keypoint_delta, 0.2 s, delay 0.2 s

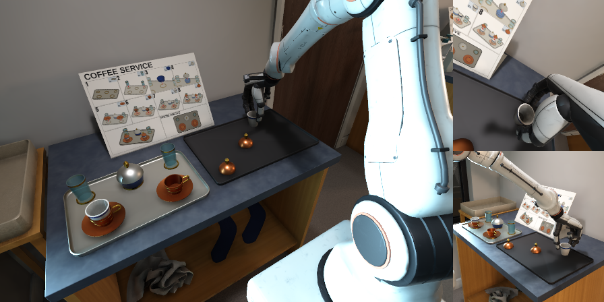R 105 487 864, 0 100 0, -33 0 94, 64, tips 21 24 177, 34 108 178, 9 109 178, -14 57 94, -31 56 84. Base. Camera 1348, -1 62 78, 100 2 0

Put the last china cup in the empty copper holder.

R500503500496500514505500486t500506500i500490500m500492500r500500500l501500499 B500500500
